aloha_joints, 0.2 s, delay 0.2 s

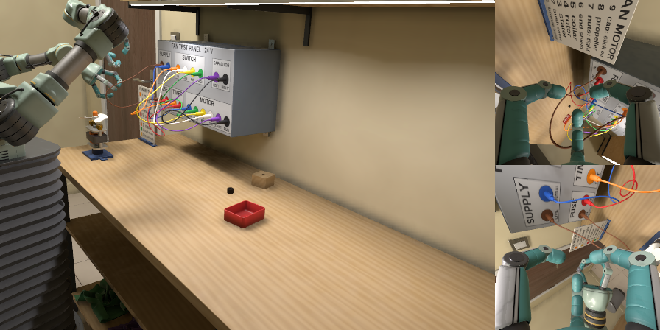R joints 133 12 -95 92 -125 94 80, 571 27 392, 77 10 -63, -60 46 -65, 40, tips 0 -28 133, 24 14 132, -24 14 133. L joints 101 47 -83 98 -101 59 38, 625 130 249, 55 -60 -59, 81 20 55, 40, tips 0 28 132, 24 -14 133, -24 -14 133. Torso joints 238. Base. Camera -469 -1348 533, 77 56 -31, 60 -80 5
[1.764, 0.824, -1.443, 1.714, -1.771, 1.024, 0.659, 0.28, 0.000, 0.028, 0.132, 0.024, -0.014, 0.133, -0.024, -0.014, 0.133, 2.314, 0.213, -1.654, 1.599, -2.185, 1.632, 1.393, 0.28, 0.000, -0.028, 0.133, 0.024, 0.014, 0.132, -0.024, 0.014, 0.133, 0.238, 0.000, 0.000, 0.000]

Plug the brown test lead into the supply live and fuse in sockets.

[1.766, 1.048, -1.414, 1.891, -1.703, 1.062, 0.589, 0.29, 0.000, 0.028, 0.132, 0.025, -0.014, 0.133, -0.024, -0.014, 0.133, 2.373, 0.199, -1.617, 1.736, -2.174, 1.711, 1.502, 0.28, 0.000, -0.028, 0.133, 0.024, 0.014, 0.132, -0.025, 0.014, 0.132, 0.238, 0.000, 0.000, 0.000]
